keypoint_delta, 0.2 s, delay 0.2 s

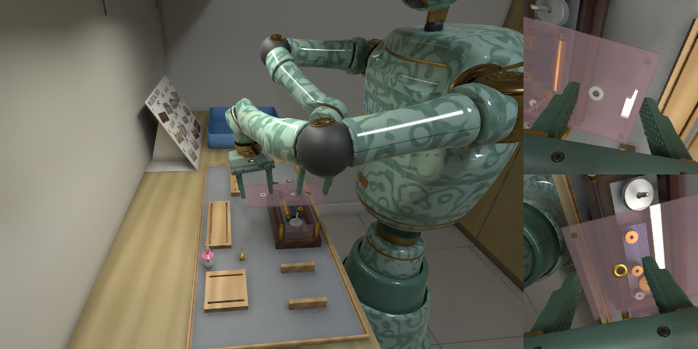R 152 454 723, -9 100 -3, -99 -9 -11, 64. L -1 452 706, 16 99 2, -98 16 -12, 64. Base. Camera 570, 1 49 87, 100 -3 0

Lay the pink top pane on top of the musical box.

R496503498490500499499497500 L503505502510499502501497501 B500500500
